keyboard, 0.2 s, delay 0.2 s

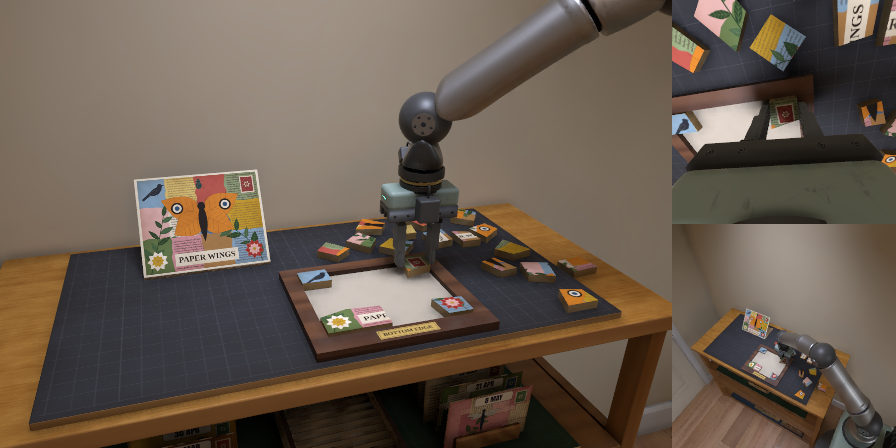R 131 407 811, 0 100 0, 97 0 23, 41. Base. Camera 449, 1 40 92, 100 -1 0

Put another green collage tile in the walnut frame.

> f1 z15
